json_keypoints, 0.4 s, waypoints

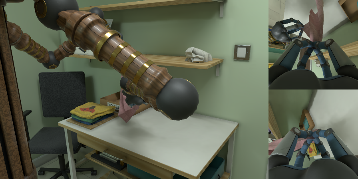R 590 -164 222, 75 39 -53, -65 31 -69, 6, tips 0 -13 174, 9 -1 172, -2 12 172, -11 1 172. L 611 -51 418, 27 -40 -87, 24 91 -34, 2, tips 0 11 175, 10 1 174, -2 -10 175, -11 0 175. Base. Camera -358 -874 617, 76 59 -28, 61 -79 -4
{"right": {"points": [499.6, -209.8, 285.8, 598.2, -167.6, 230.5, 581.5, -159.6, 212.8], "thumb": [0.0, -13.5, 174.2], "index": [9.1, -0.9, 172.1], "middle": [-1.6, 11.8, 172.4], "ring": [-10.6, 0.9, 172.2]}, "left": {"points": [578.3, -3.2, 523.4, 613.5, -41.4, 414.7, 608.4, -61.2, 422.1], "thumb": [0.0, 11.1, 175.0], "index": [9.7, 1.5, 174.2], "middle": [-1.6, -10.3, 175.1], "ring": [-11.2, -0.4, 175.0]}, "base": [0.0, 0.0, 0.000]}

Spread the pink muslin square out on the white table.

{"right": {"points": [502.9, -225.2, 304.0, 594.9, -181.7, 239.6, 581.1, -177.1, 226.0], "thumb": [0.0, -0.4, 165.5], "index": [-9.8, 0.3, 158.6], "middle": [-0.4, -7.8, 158.8], "ring": [9.4, -0.1, 158.2]}, "left": {"points": [575.2, 1.4, 524.5, 610.3, -36.1, 415.6, 601.6, -53.4, 420.5], "thumb": [0.0, -4.1, 164.1], "index": [-13.7, -0.2, 157.4], "middle": [-0.2, 15.8, 156.0], "ring": [14.1, 0.5, 156.6]}}
